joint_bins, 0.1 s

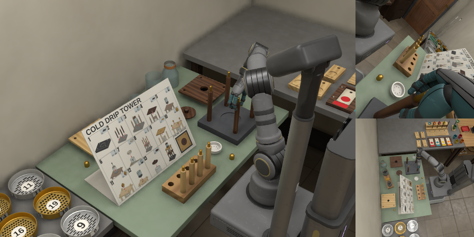R joints 12 22 -47 94 39 101 -144, 327 -210 172, 0 0 -100, 18 98 0, 26, tips 13 20 105, 20 58 105, 5 59 105. Torso joints 436. Base. Camera -352 1017 1237, 48 -61 -63, -79 -62 -1

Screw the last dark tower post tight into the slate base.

128 127 128 129 129 127 130 49 128 128 128 128 128 128 128 128 128 128 128 128 128
